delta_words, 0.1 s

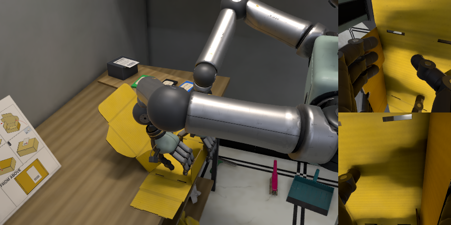R 82 783 970, -6 100 1, 92 6 -40, 100, tips 0 -60 145, 23 58 147, 0 58 147, -23 58 147. L 19 751 848, 43 90 -2, -81 40 44, 47, tips 0 33 145, 23 -31 147, 0 -31 147, -23 -30 147. Base. Camera 799, -1 54 84, 100 2 0

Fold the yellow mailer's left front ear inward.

R right 1 down 7 cw 1 tipright 2 close 16t500509501i500500500m500499500r500498501 L left 37 down 7 near 34 tipaway 12 ccw 2 tipleft 1 open 20t500510500i500491500m500488499r500481500 B500500500
